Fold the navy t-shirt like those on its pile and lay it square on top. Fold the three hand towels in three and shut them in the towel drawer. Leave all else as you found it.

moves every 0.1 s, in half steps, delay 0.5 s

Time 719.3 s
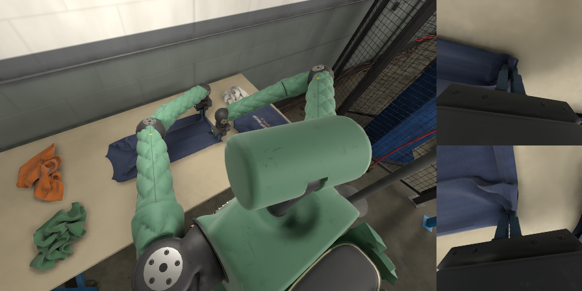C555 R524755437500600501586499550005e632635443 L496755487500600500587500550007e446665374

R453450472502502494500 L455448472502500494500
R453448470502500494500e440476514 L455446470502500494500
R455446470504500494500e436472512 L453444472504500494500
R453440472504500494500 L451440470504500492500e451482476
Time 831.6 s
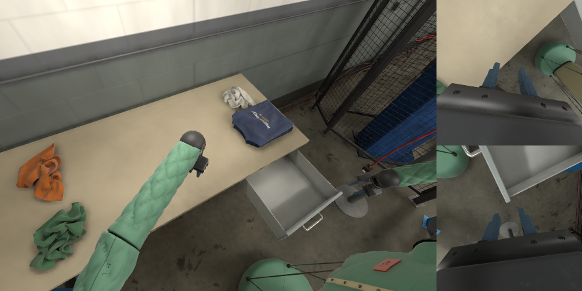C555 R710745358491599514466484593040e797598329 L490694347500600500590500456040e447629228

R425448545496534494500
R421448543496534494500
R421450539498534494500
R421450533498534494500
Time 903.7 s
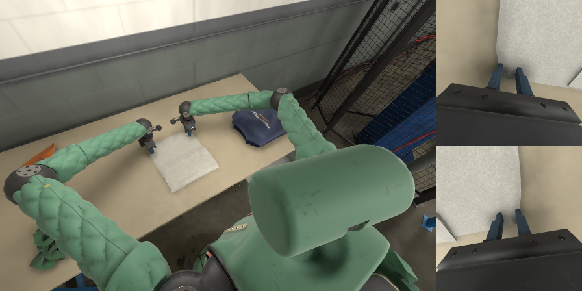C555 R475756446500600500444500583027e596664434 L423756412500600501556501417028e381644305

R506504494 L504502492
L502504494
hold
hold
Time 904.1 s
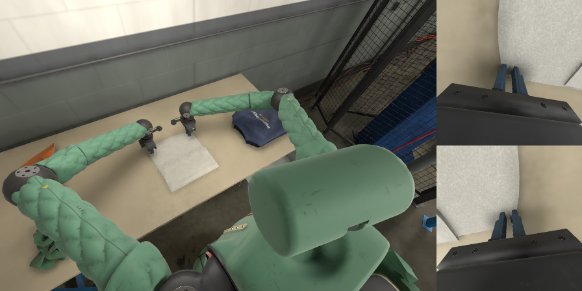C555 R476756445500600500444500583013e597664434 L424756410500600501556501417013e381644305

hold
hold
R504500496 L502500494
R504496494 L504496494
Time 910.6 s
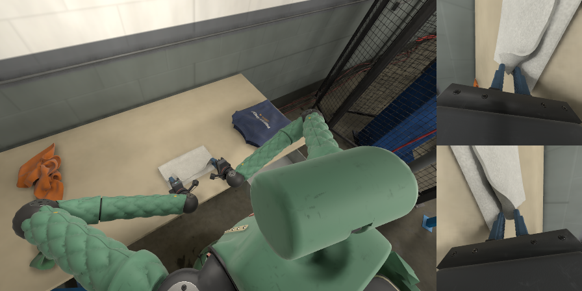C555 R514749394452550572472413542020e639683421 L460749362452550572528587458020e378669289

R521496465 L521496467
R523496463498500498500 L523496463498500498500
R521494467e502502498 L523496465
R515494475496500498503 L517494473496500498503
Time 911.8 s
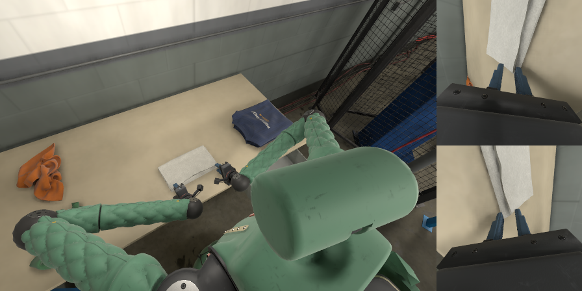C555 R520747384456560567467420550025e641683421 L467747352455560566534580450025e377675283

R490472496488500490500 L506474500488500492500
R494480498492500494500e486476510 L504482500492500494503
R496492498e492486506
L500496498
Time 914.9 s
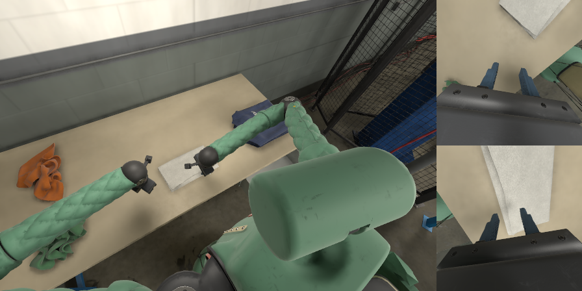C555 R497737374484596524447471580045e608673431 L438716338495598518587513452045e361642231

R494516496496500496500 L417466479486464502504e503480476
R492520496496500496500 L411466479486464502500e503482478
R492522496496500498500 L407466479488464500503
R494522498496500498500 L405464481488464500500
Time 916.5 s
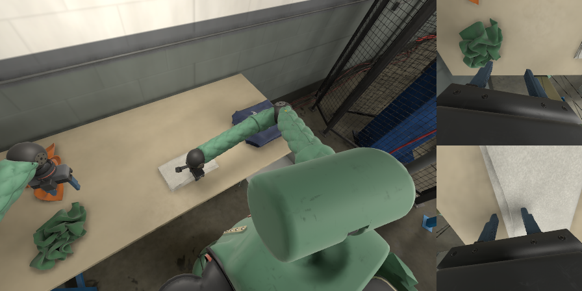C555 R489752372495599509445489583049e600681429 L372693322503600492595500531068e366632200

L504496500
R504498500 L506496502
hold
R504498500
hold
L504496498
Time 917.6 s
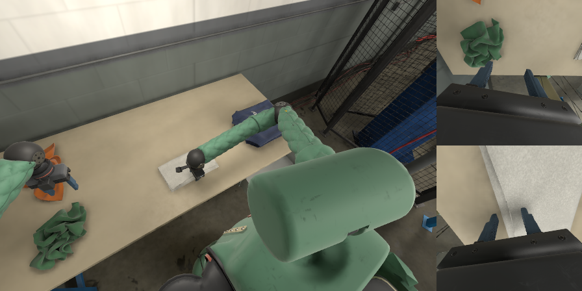C555 R489752372494599509445489583049e601681429 L371692322503600492595500532068e366632201

R502504498
R502504498
R502504500
R502504500
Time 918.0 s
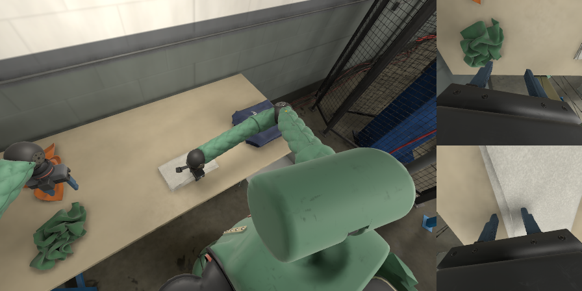C555 R490753372494599509445489583049e601681429 L371692322503600492595500532068e366632200

R502504500
R502504500
hold
hold
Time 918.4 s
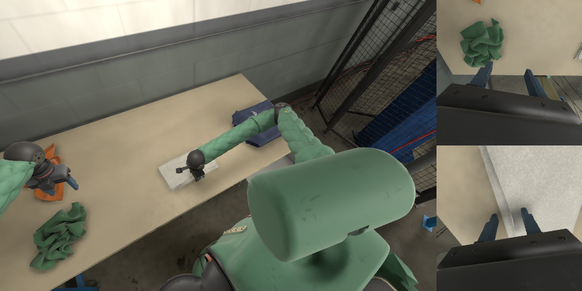C555 R490754372494599509445489583049e601682429 L371692322503600492595500532068e366632200

hold
R502502500498500500495
hold
R502502502500500500494
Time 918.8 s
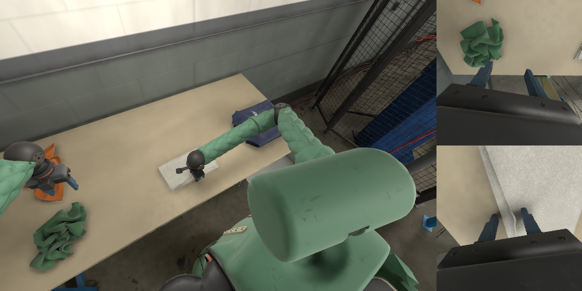C555 R490755372494599509445489583049e601682429 L372692322503600492595500532068e366632200

R500502504
R500502502500500500492
R500504504
R500504504498500500494
hold
R502504504500500498493
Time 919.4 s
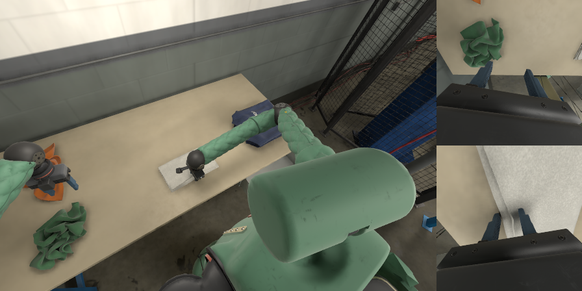C555 R489755372494599509445489583039e601682429 L371692322503600492595500532068e366632200

R500504504
R500504504500500500494
hold
R502504504500500500493
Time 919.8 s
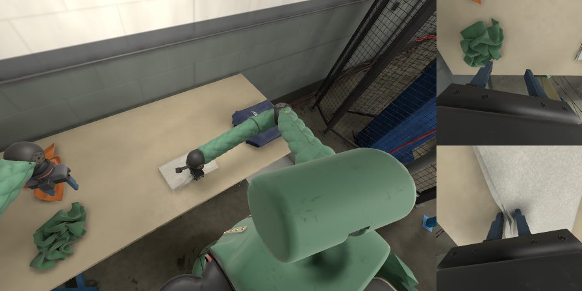C555 R489755373494599510445488583026e601682429 L372692322503600492595500532068e366632201

R500504504500500498493
R502504504
L502496500
R502504502
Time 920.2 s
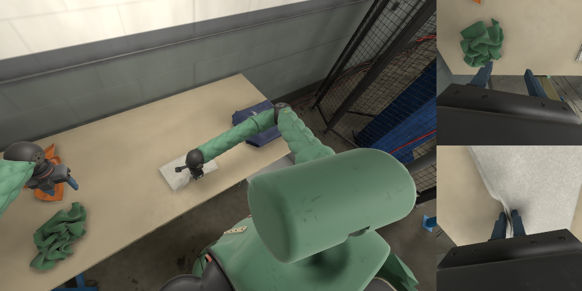C555 R488755374494599509445489583014e601682429 L371692322503600492595500532068e366632201

hold
hold
R500496502
R498494506
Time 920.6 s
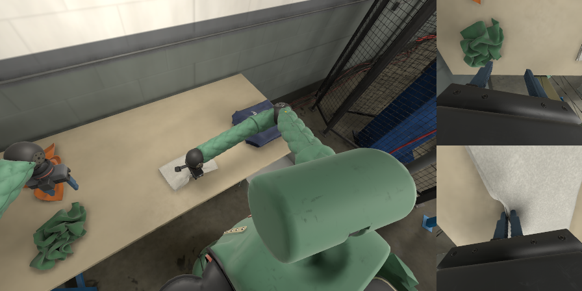C555 R488755374494599509445489583008e600682429 L372692322503600492595500532068e366632201

R496486512500498502500
R495472516
R491456522502500502500
R491448526
R493442524504500504500
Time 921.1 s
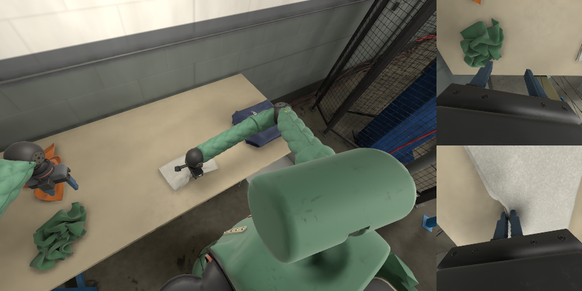C555 R488754374495599509445489583008e600682429 L371692322503600492595500532068e366632201

R499438520
R507434516
R512434512500500500500e506462512
R518436509498500498500
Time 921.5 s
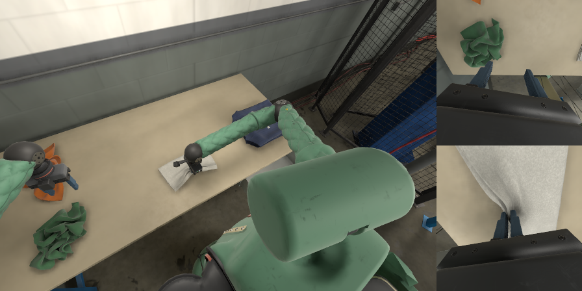C555 R486748379494599510444488582007e601679430 L371692322503600492595500532068e366632200

R522436513
R527436515498500498500
R531438515496500498500
R535440517
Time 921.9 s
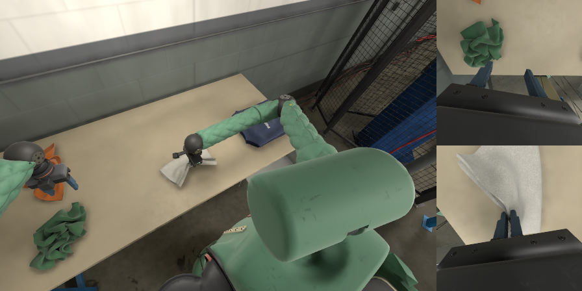C555 R486735383492599511444487582007e602672432 L371692322503600492595500532068e366632200

R535446515498500498500
R528456513
R522464511
R518476507
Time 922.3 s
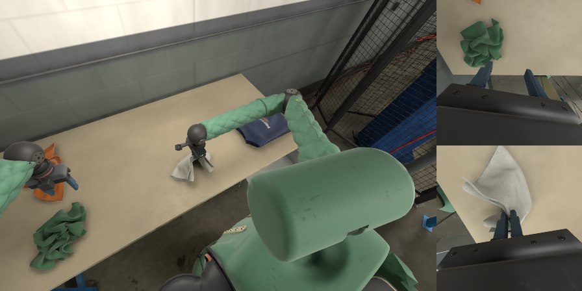C555 R490722386493599509444489582007e607664434 L371692322503600492595500532068e366632200

R512484504498500498500
R506492502
hold
hold
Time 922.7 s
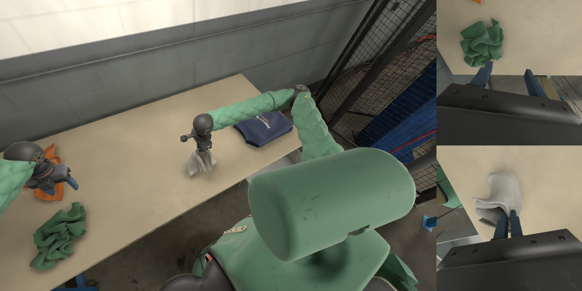C555 R496712389494600508444490582007e614658435 L371692322503600492595500532068e366632200

hold
R504496498
hold
R504496498
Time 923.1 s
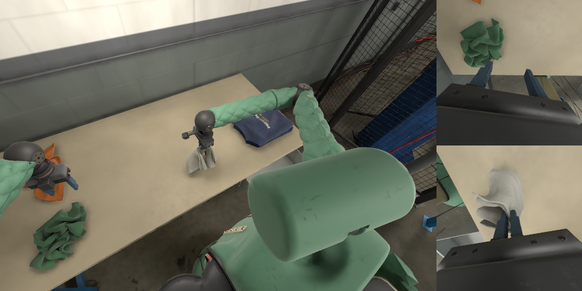C555 R498709390495600507444491582007e617656435 L371692322503600492595500532068e366632200

hold
hold
hold
hold
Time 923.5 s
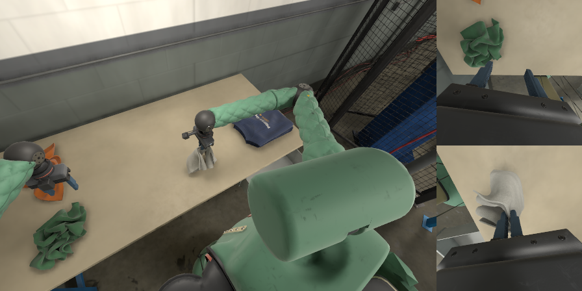C555 R498709390495600507444491582007e617656435 L371692322503600492595500532068e366632200

hold
hold
hold
hold
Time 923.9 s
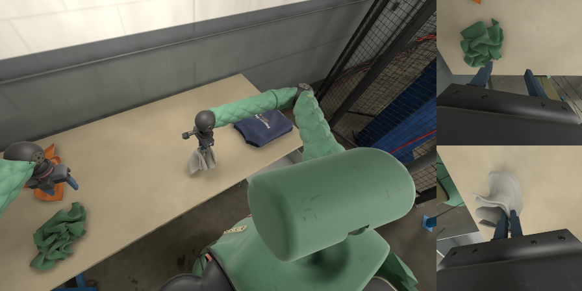C555 R498709390495600507444491582007e617656435 L371692322503600492595500532068e366632200

hold
hold
R502498500498500500500
R498498502496500498500
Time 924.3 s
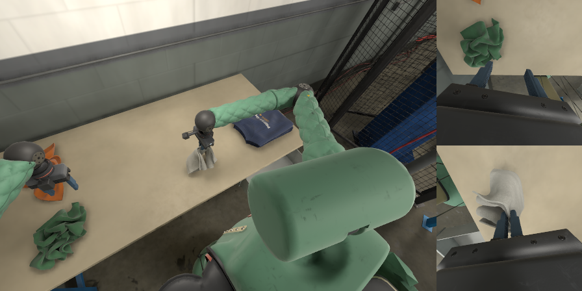C555 R498709390495600507444491582007e617656435 L371692322503600492595500532068e366632200

R494500506492500496500
R488502508488500492500e476500503
R484504513484500489500e466500503
R479506517480500487500
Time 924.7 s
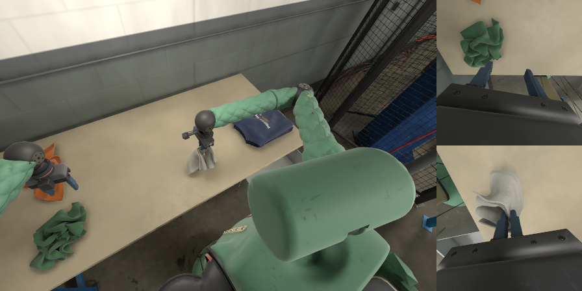C555 R498709390495600507444492582007e617656435 L371692322503600492595500532068e366632200

R475510521475500485500
R473514523473500481500
R471518523471500479500
R469522523469500481500
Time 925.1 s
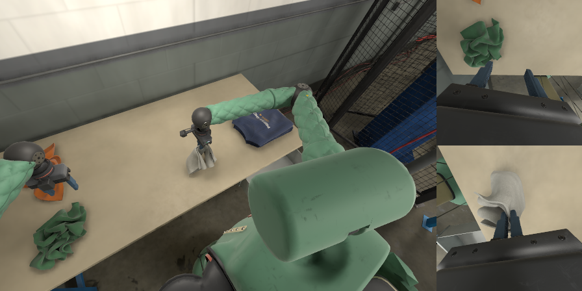C555 R496710391498600501444498583007e615656435 L371692322503600492595500532068e366632200

R469524525473500483500
R471526527477500485500
R471530527479500485500
R471534527482502487500
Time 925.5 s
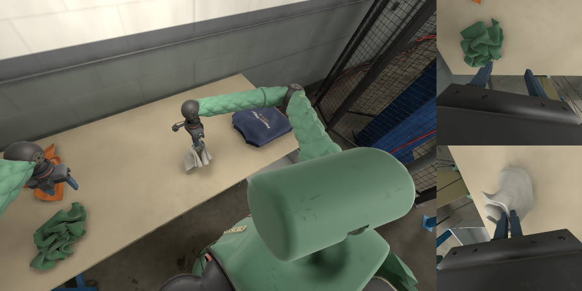C555 R490713396512597482445522581007e607657435 L371692322503600492595500532068e366632200

R469538527482500487500e436524490
R471540527482500489500
R471542527482500489500e431522486
R475542527482500487500e426504489
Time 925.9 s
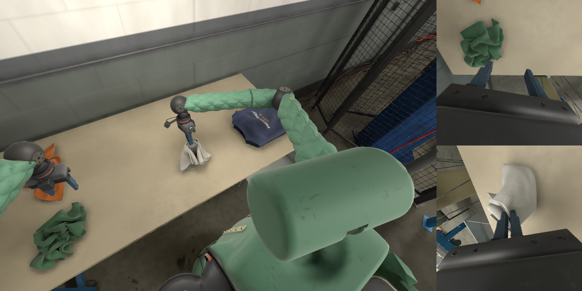C555 R482719402524590463450544574007e596663435 L371692322503600492595500532068e366632200

R477538523482500489500e426502489
R477538523484500491500e429514484
R481536519488500492500e431510484
R481534519490500492500e429498484
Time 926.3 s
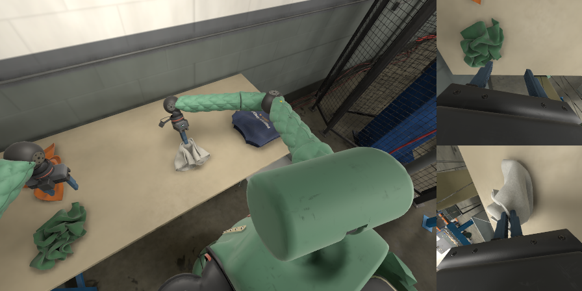C555 R475728408533581451455559567007e585667433 L371692322503600492595500532068e366632200

R483534519490500492500e429506480
R485534517492500494500
R486530512492500494500e439518476
R490526510492500494500e437506478
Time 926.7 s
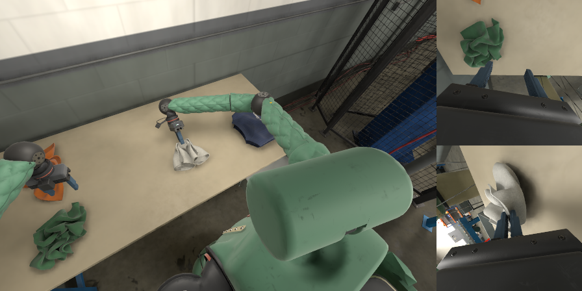C555 R470736412539571442460570559007e573669431 L371692322503600491595500532068e366633200

R492520508494500496500e445504480
R496514504496500498500
R500508504498500498500
R500504502
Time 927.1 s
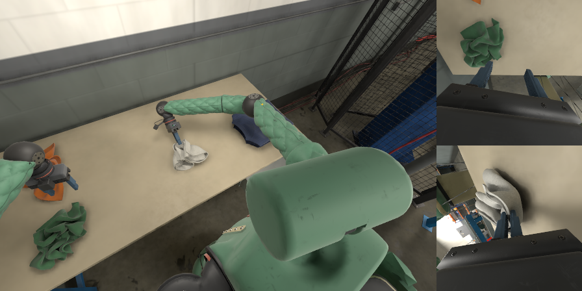C555 R466743416542564436464577554007e563670428 L371692322503600492595500532068e366632200

hold
hold
hold
hold
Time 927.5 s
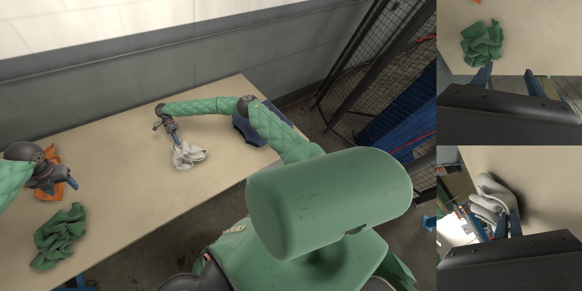C555 R464749418544560433467580550007e555670426 L371692322503600492595500532068e366632200

hold
R502498500
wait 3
R504498500498500500518
hold
R502496498
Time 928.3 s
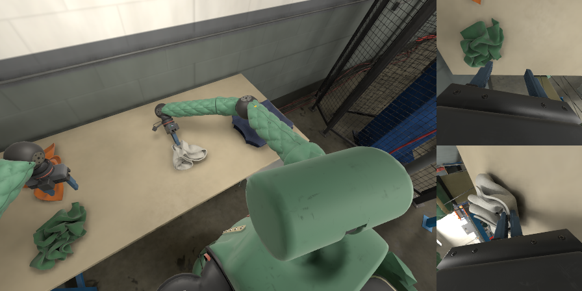C555 R463750419545559433467580549007e554671425 L371692322503600492595500532068e366632200

hold
hold
hold
hold
R502498502
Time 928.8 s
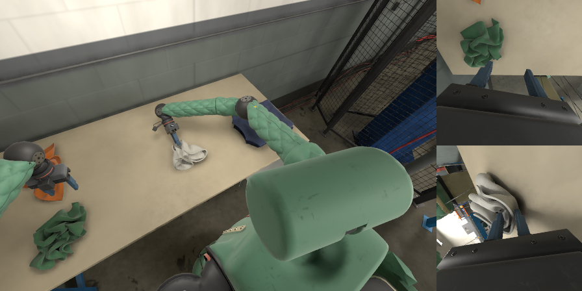C555 R463750419545559433467581549025e554671425 L371692322503600492595500532068e366632200

R500496506502500500500
R496494510504500502500
R492490514
R489488520504500504500
R487486522506498504500
R487480522508498504500
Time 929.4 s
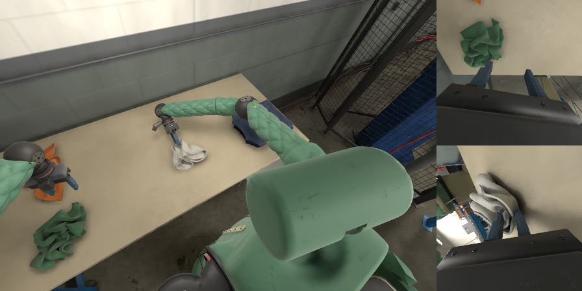C555 R463750419545559432467581549025e554671425 L371692322503600492595500532068e366632200

R489476518508500506500
R494472514512502508500e488476502
R502470508516504509505
R514464506524506511500
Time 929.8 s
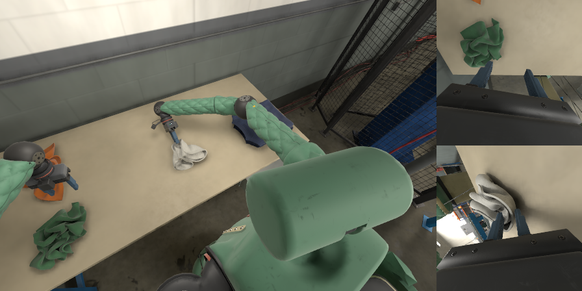C555 R461748422544561434466579551025e552670425 L371692322503600492595500532068e366632200

R526458505531508515508
R536452507533510517500
R544448506533510517504
R550450502533510515500e575448523
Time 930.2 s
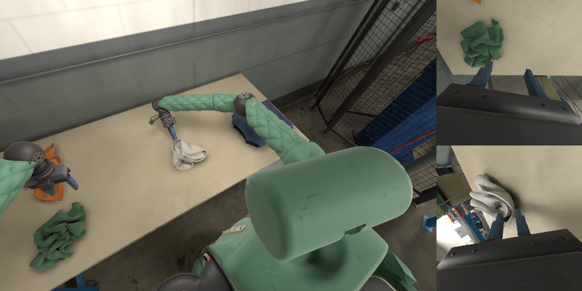C555 R458744427541567438463574556025e551665426 L371692322503600492595500532068e366632200

R550452502533510515503
R550458500533510515500
R546464496531510515500
R546468488524510511500
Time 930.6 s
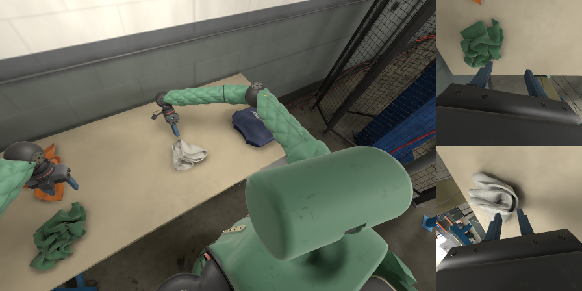C555 R462736428531582452460557572033e567655433 L371692322503600492595500532068e366632200

R543472485516510509500
R545478478512510508500
R549478474512510508500e548484500
R551480468512510508500e546482498 Le495500516
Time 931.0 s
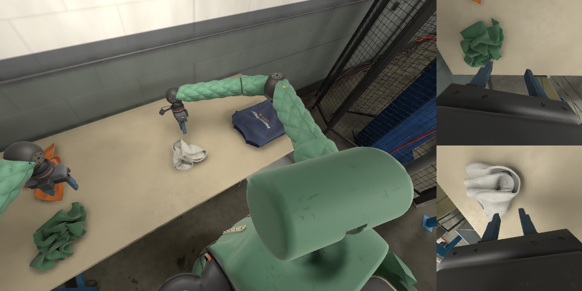C555 R471728429520593470460536584040e586644437 L371692322503600492595500532068e366632200

R549482464512510508500
R545484464512510506500
R541492467510508504500
R533492473508506504500
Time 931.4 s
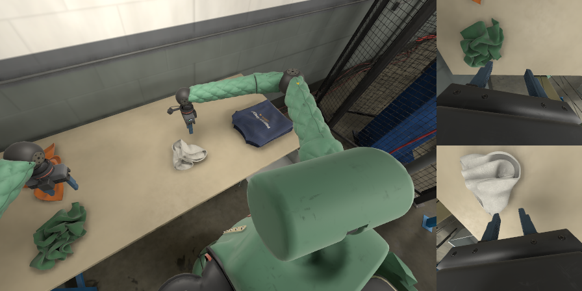C555 R480722426510598485465518592040e600639438 L371692322503600492595500532068e366632200

R527494479506504504500
R520496485
R514498490502502502500
hold
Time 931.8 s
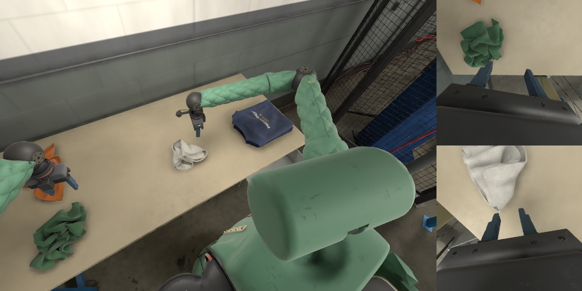C555 R491718418503600495472505596040e612635437 L372692322503600492595500532068e366632200

hold
hold
R504496500 L506496504
R508496500 L510498512502504500500
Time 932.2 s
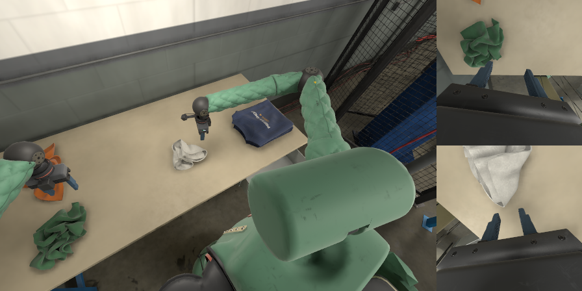C555 R497717414501600500475500597040e618635437 L371692322503600492595500532068e366632200

R514494502 L519498521504508500500
R518494503 L525500531506512500494
R524492505 L531500543508518500500
R528490507500500500497e518492497 L538502555508522500489
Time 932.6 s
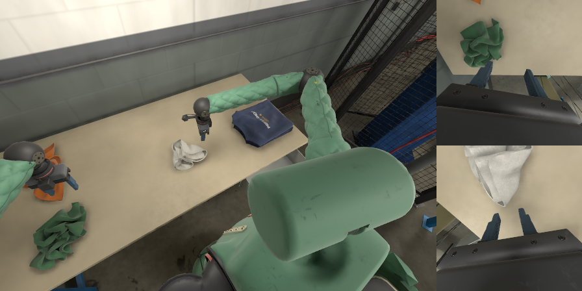C555 R497717413500600501476499597040e619635436 L371692322503600492595500532068e366632200

R534488507 L544504567510526498500
R536488509 L551506574514530498493
R540488511 L555510578514534498500
R540486509 L557512578514534498494e491508578
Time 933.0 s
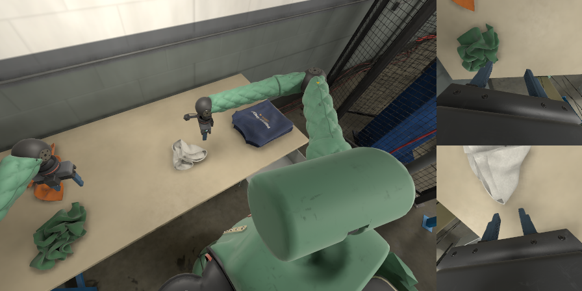C555 R500716414500600501476499597040e621635436 L375693328503600494597498525063e365633204

R542486509 L559514578516536497500
R540488509498500500497 L557514576516536497493
R538490509 L554516572516536497500
R536490509500500500500 L552516568516534497494
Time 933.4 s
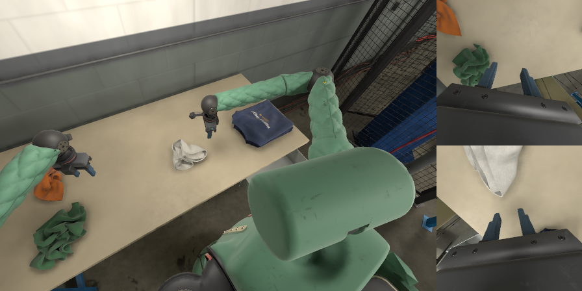C555 R507714416500600501476499597037e628633435 L384695342504600502600496505050e363634215

R536488509 L554518564516536497500e500516566
R534488509500500500497e524496491 L552518560514534498494
R534490507e522494493 L552518556514534498500
R532490507e522494491 L552518552516534495494e506530554
